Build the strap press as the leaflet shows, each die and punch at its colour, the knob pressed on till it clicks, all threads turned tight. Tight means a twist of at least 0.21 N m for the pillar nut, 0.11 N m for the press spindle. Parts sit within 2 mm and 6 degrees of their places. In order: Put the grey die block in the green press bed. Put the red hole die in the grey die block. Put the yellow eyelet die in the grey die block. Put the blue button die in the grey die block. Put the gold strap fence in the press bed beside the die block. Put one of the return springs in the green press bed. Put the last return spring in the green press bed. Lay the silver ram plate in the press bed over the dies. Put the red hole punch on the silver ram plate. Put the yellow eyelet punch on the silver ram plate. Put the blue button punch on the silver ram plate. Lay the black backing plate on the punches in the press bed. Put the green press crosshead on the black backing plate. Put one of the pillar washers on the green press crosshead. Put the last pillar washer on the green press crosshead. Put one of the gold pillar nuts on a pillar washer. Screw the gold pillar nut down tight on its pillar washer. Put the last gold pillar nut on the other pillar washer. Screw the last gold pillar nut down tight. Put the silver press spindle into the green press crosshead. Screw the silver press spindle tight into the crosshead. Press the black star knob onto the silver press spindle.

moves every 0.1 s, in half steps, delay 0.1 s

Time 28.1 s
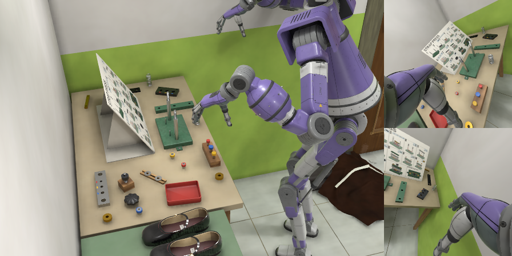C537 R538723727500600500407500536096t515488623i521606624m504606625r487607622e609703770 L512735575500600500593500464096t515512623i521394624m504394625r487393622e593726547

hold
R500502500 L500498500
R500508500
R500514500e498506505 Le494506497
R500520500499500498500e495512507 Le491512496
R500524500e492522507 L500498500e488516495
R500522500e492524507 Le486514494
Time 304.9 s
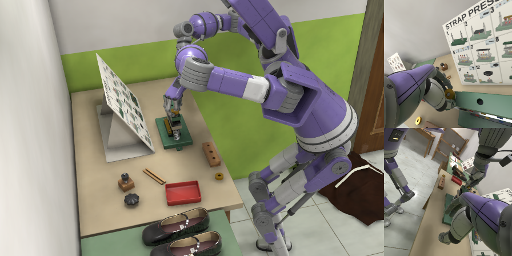C537 R488756677500600500499500400049t515515624i524579626m507579626r490540566e546715742 L476751616500600500564500577026t515474625i525433626m506432626r490460566e499682564

L502500499502608499500t501486497i498505499m500508498
L502498499502614499500t500485497i499505499r500500497e532502394
L501500497500614500500t499485496i500507498m500508497r500500497
L499500498501612502500t498484496m500509497e541524399
L499500498503608501500r500500497
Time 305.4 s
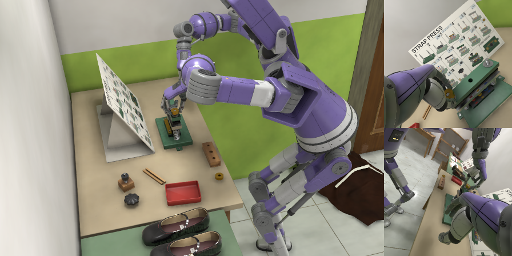C537 R488755677500600500499500400049t515515624i524579626m507579626r490540566e546715742 L476751616500600499599499487022t517471624i524435625m506433625r490460562e507684537

L499500498502600499500t498484495r500499497e537514434
L499500498502594499500
L497500499502586499500t497485495r500499497e517510473
L496498500503578501500
L496498500503580501500e492554489
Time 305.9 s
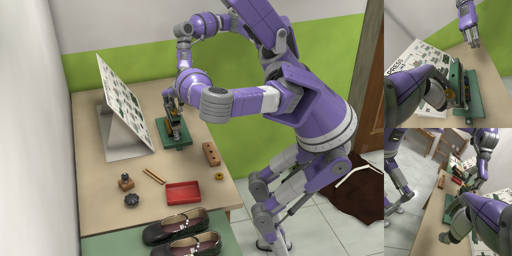C537 R488756677500600500499500400049t515515624i524579626m507579626r490540566e546716742 L477751616500600499554499416022t517472624i524436625m506433625r490458558e513688526

L496498500503584501500t498484495i499505498m500508497r500499499e478584498
L496498500502588499500
L496500502500598500500
L496498502500608500500
L496498502501610497500e452524580
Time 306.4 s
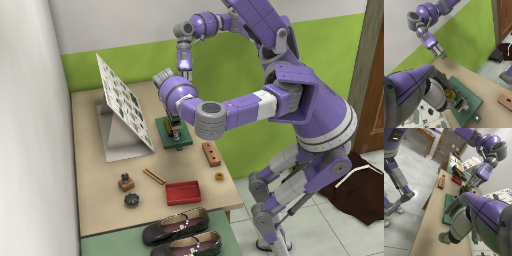C537 R488755677500600500499500400049t515515624i524579626m507579626r490540566e546715742 L477751615499600499475499403022t517472624i524436624m506434625r490457556e505704533

L497498504501616497500
L498498505500614500500e457506602
L498498505500614500500
L500498504499612498500t496485495i499505499r500499499e475482602
L501498506499608498500e486464592
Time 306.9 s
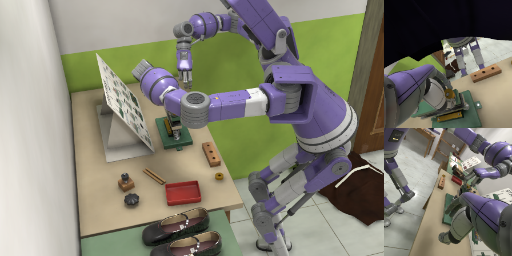C537 R488755677500600500499500400049t515515624i524579626m507579626r490540566e545716742 L476751615499600500404500473022t517472624i524435625m506433625r490457556e496705558

L501498506500572500500
Le497488524
L503498505500506500500
hold
Lt496487497i499504499m500507498
